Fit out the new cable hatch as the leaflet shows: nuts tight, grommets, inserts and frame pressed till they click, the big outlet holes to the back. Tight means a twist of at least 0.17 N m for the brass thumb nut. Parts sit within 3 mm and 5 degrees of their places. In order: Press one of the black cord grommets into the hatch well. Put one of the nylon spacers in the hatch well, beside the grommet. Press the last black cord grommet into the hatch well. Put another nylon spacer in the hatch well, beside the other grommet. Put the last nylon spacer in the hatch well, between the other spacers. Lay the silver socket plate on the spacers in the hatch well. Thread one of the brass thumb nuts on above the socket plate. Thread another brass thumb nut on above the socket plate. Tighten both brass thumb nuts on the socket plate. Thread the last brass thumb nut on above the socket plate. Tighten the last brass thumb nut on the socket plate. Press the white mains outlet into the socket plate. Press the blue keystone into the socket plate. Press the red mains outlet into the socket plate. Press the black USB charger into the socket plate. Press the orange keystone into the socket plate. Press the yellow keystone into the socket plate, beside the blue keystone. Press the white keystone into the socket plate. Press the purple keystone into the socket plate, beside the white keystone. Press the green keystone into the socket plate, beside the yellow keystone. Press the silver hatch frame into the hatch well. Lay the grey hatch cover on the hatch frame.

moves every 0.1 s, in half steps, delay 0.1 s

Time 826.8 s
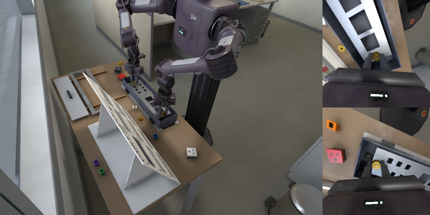C542 R472695515500600500585500447024e455602582 L517695446500600500600500506023e560585401

R503500501500502500493
R503500501500502500504
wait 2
R503500501500530500500 L503500501500530500500
R503500501500554500500 L503500501500554500500
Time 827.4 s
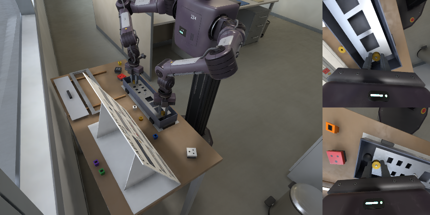C542 R472695515500600500583500445024e455602582 L517695446500600500600500504023e560585401

R503500501500538500500 L503500501500540500500
R502500499498514501500
hold
hold
